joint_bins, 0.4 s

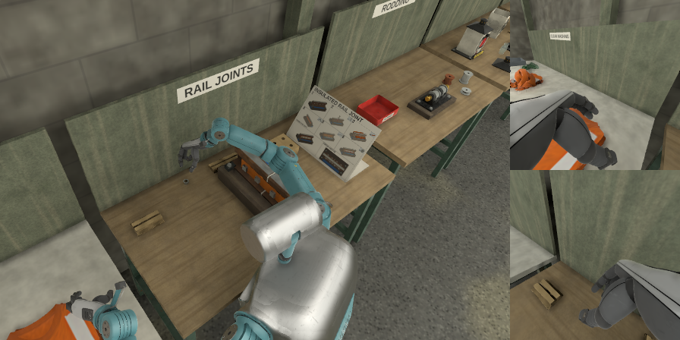R joints 92 46 -54 81 78 -77 47, 651 -242 226, -6 49 -87, 99 -10 -12, 23, tips 15 20 125, 16 74 126, 6 44 74. L joints 48 75 -15 126 59 -70 97, 549 332 243, 45 -54 -71, -77 -64 0, 71, tips 16 -3 124, 24 -90 125, 6 -90 125. Torso joints 210. Base. Camera -15 534 1329, 29 -61 -74, -86 -50 8

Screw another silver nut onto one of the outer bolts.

144 104 96 98 78 119 91 62 128 128 128 128 128 128 128 128 128 128 128 128 128 128 128 128 189 128 128 128 128 128 128 128 128 128 128 128 128 128
